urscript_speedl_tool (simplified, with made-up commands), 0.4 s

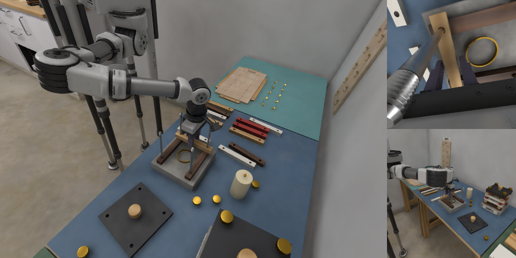R 33 540 502, 0 100 0, -52 0 -86, 31. Base. Camera 613, 4 69 73, 100 -6 0

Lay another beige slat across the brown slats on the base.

speedl(in_tool([-0.002, -0.012, -0.078, 0.00, 0.00, 0.00]), a=5)
rq_move(183)
set_base([0.000, 0.000, 0.000])
